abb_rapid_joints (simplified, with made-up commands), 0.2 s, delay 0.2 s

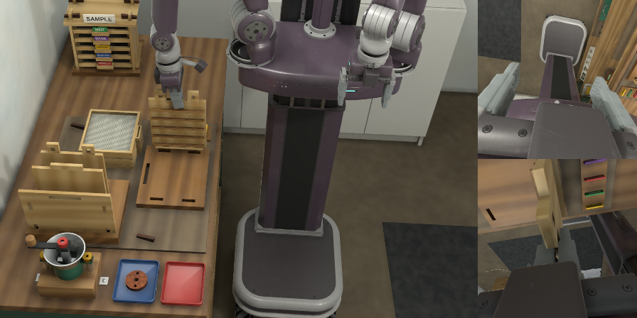R joints 78 9 40 125 8 13 4, 109 -382 226, 0 14 -99, -100 -2 0, 9. L joints -26 -7 6 134 0 47 25, 272 86 413, 0 0 -100, 0 -100 0, 94. Torso joints 907. Base. Camera 1491 -186 1457, -69 -1 -72, -5 100 3
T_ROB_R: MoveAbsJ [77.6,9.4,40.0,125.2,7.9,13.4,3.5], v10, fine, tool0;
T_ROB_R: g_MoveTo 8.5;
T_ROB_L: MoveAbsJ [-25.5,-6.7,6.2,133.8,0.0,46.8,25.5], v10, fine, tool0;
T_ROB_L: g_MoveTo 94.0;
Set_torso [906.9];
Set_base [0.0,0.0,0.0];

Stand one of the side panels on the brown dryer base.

T_ROB_R: MoveAbsJ [77.7,10.0,40.6,124.7,8.2,12.7,2.9], v20, fine, tool0;
T_ROB_R: g_MoveTo 0.0;
T_ROB_L: MoveAbsJ [-25.6,-6.7,6.2,133.8,0.0,46.8,25.5], v10, fine, tool0;
Set_base [-0.1,-0.1,0.0];
